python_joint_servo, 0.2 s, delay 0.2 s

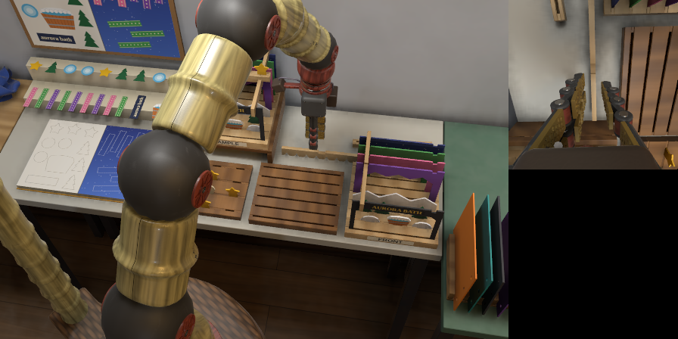R joints -19 30 31 80 0 39 74, 628 201 76, 0 0 -100, -82 -57 0, 22. Torso joints 254. Base. Camera -62 -368 1172, 39 45 -81, 70 -71 -6
arm.servo_j([-0.324, 0.530, 0.535, 1.388, -0.005, 0.679, 1.292])
arm.gripper.move(0.022)
torso.move(0.254)
base.move(0.000, 0.000, 0.000)

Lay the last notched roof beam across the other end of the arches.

arm.servo_j([-0.326, 0.552, 0.547, 1.381, 0.000, 0.646, 1.307])
